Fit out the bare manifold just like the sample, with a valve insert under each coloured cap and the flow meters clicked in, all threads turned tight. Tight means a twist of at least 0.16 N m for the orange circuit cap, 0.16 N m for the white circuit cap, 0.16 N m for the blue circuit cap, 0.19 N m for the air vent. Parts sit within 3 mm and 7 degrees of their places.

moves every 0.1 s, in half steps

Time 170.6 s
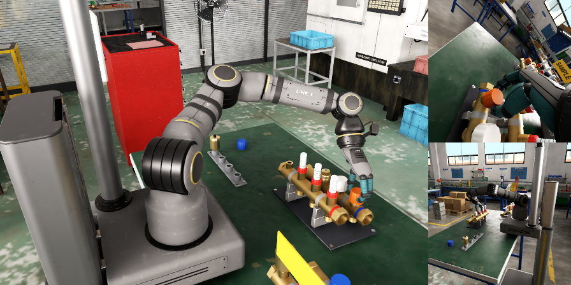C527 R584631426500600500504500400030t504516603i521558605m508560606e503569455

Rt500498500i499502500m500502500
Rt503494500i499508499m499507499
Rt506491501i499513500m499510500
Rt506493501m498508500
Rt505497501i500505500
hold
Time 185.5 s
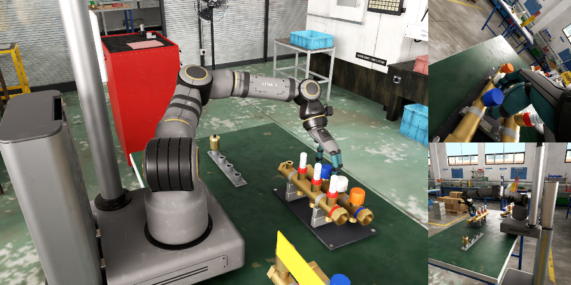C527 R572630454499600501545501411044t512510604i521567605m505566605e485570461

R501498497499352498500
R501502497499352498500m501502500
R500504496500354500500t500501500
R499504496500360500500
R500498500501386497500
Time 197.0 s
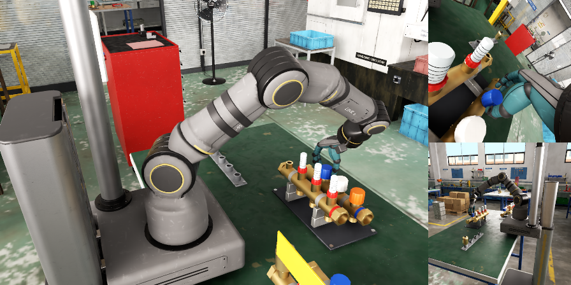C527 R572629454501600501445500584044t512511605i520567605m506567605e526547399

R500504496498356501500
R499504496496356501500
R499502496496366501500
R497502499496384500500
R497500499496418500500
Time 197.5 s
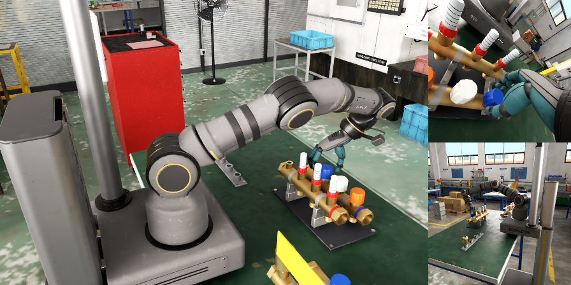C527 R572630454500600501400500505044t512511605i520567605m506567605e535565412

R498500501497454499500
hold
R499500498498494501500
R499500498
hold
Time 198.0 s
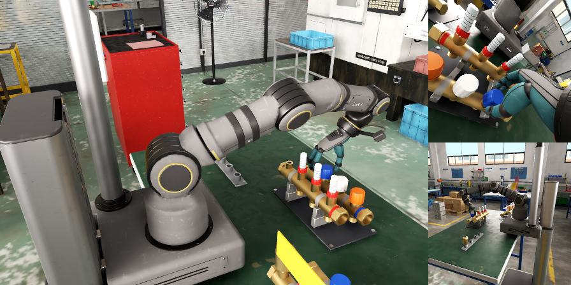C527 R572630454500600500400500491044t512511605i520567605m506567605e535567416

hold
Rt500503500i500496500m500497500
Rt500505500i500495500m500495500
Rt500505500i500495500m500495500
R502500499500502500500t500505500i500495500m500495500
Rt500501500i500495500m500495500
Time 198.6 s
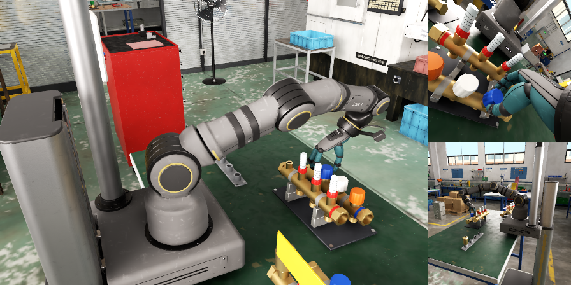C527 R572630454500600500400500491034t513515605i520561605m505562605e535567417

Rt500499500i500495500m500495500
R499498498i500495500m500495500
R499498498500506500500t500505499i499498499m500498499
R500498500500530500500t501515497i499494498m500495498
R502500499502558499500t502524494i498490497m499491496
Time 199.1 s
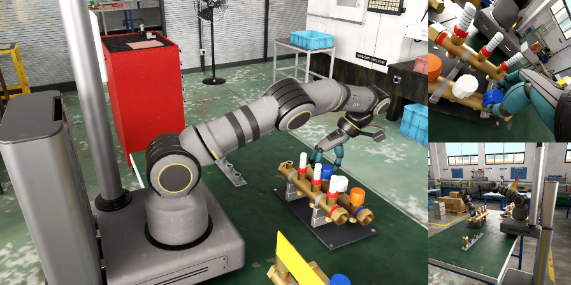C527 R572630454500600500400500496029t512516604i520558605m506558605e535567416

R500498500502594499500t503525493i498488497m499489496
R500498500500620500500i498487496m499488495
R501498502500636500500
R503498501500644500500t502524493m500488496
R503498501500646500500i498488497
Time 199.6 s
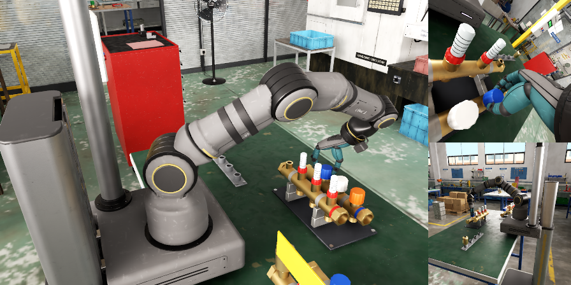C527 R572630454500600500428501570027t513517604i520557605m505558604e531554402

R502498499503646501500
R504498499502646499500
R504498499500646500500
R503500497500646500500
R503500497500640500500
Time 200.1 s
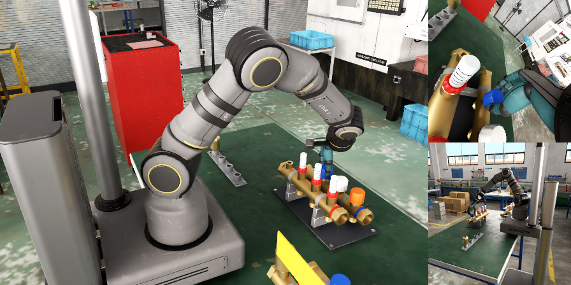C527 R573630455500600500525500597027t512517604i520556605m505557605e515537397

R502500495499614498500
R502500495499586498500
R502500495499564498500
R500500496500554500500
R501500497500552500500
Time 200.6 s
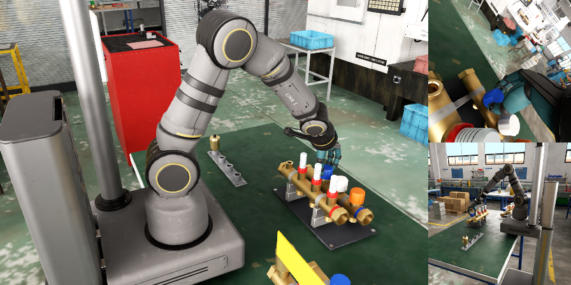C527 R573630454500600500579500561027t512518604i520557605m506558605e503531407

R501502497498550501500
R501502497498550501500
R500502496497550499500e448510590
R500500496497550499500
R500500496497550499500
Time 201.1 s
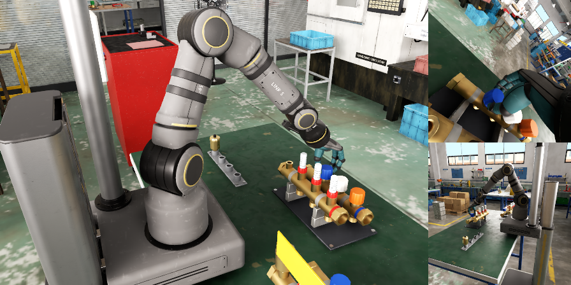C527 R573630454499600501596500528027t513518604i520557605m506558605e494531424

R500500496497550499500
R500502496496570500500e429564617
R500500496496600500500
R500498496496626500500
R499498498496640500500t499523493
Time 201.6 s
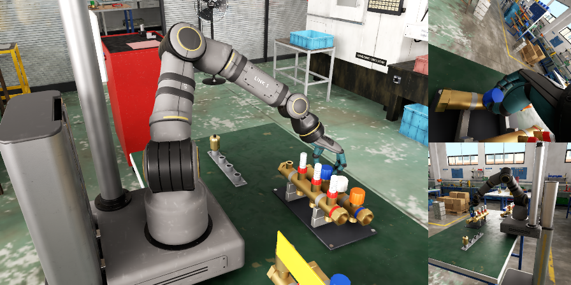C527 R573630454499600502596502471027t514518604i520557605m506558605e479546448

R499498498496644500500
R499498498496644500500
R497500497494644500500
R497500497496644501500
R497500497496632501500
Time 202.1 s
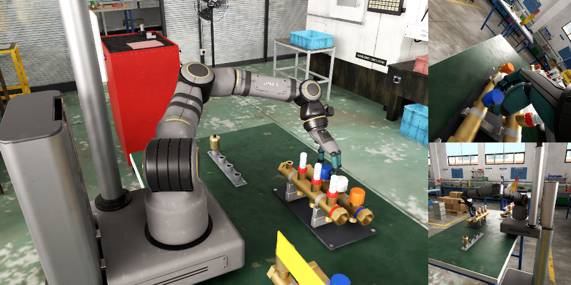C527 R573630454501600502524501403027t511518604i520557605m506558605e488570460

R497500497497614503500
R495498498497578503500
R497498499497544503500
Rt503524493
hold
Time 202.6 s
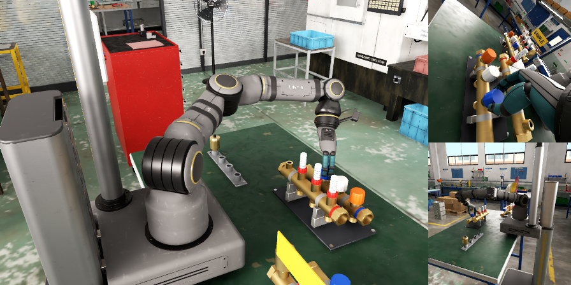C527 R573630454500600500470500405027t511518604i520556605m506558605e503575457

hold
hold
Rt502516496i499492498m499492497
Rt500504500i500498500m500498500
Rt500499500i500501500m500501500
